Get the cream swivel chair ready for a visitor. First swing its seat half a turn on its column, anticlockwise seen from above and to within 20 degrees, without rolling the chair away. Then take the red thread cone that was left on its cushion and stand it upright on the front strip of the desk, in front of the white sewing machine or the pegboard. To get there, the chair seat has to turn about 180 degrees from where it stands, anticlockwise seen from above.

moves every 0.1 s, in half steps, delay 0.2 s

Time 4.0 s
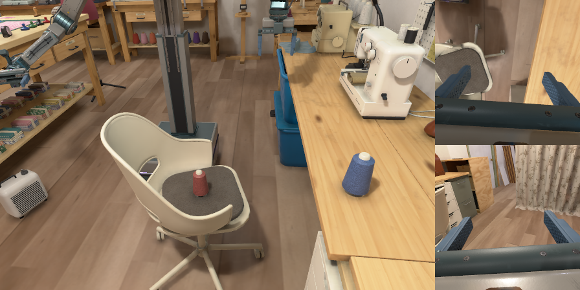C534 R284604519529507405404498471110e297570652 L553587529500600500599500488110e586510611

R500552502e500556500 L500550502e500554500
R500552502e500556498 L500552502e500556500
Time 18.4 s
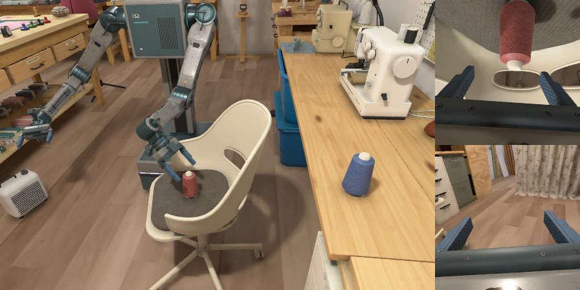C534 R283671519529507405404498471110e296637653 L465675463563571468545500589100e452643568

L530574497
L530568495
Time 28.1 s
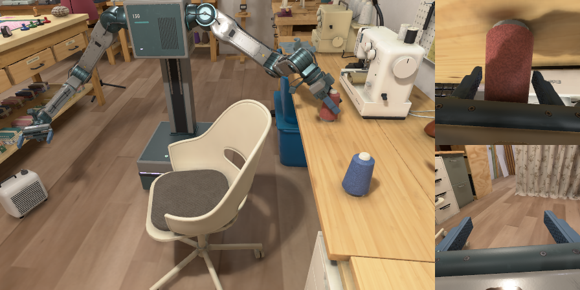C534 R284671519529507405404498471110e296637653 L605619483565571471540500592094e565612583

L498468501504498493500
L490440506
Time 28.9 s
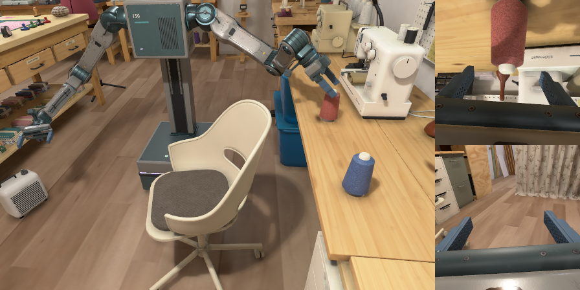C534 R284671519529507405404498471110e296637653 L597599486566570473539498592100e565608578

L457436519
L475460513
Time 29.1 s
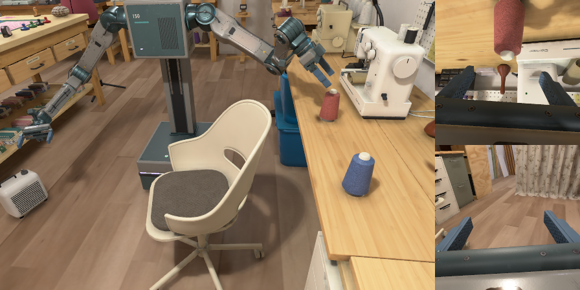C534 R284671519529507405404498471110e296637653 L592592488566570472540499592100e565606576

hold
hold
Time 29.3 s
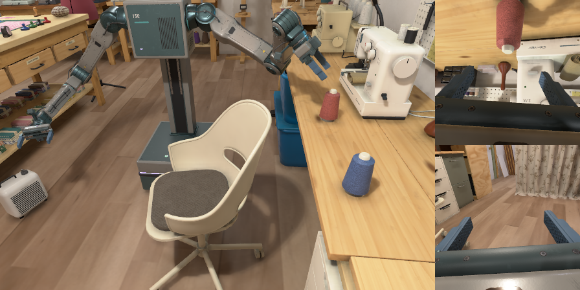C534 R284671519529507405404498471110e296637653 L589588489565570472540500592100e564606575

hold
hold
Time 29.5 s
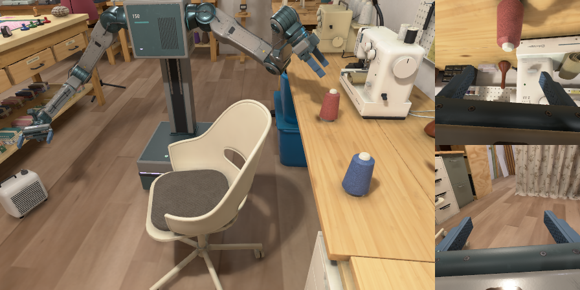C534 R284671519529507405404498471110e296637653 L589587490565571472539500592100e564605574

hold
hold
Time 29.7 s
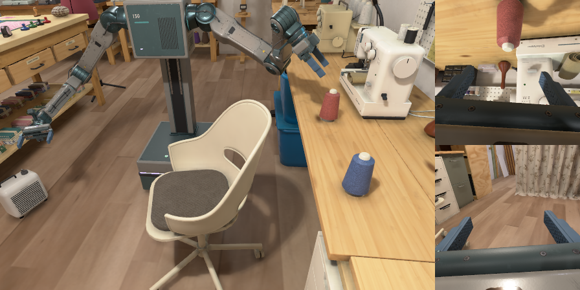C534 R284671519529507405404498471110e296637653 L589587490565571472539500592100e564605574

hold
hold
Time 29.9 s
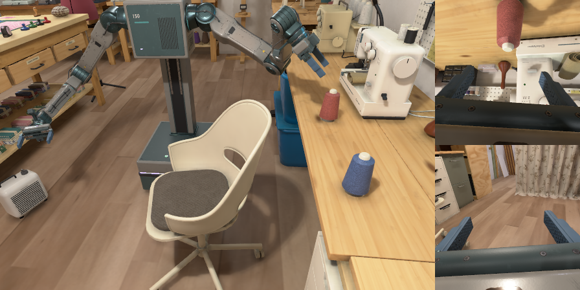C534 R284671519529507405404498471110e296637653 L589587490565571472539500592100e564605574

hold
hold
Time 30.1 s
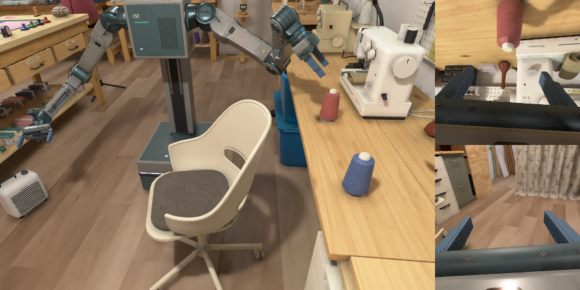C534 R284671519529507405404498471110e296637653 L589587490565571472539500592100e564605574

hold
hold
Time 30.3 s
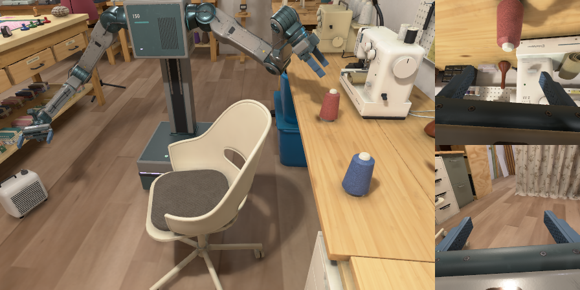C534 R284671519529507405404498471110e296637653 L589587490565571472539500592100e564606574

done
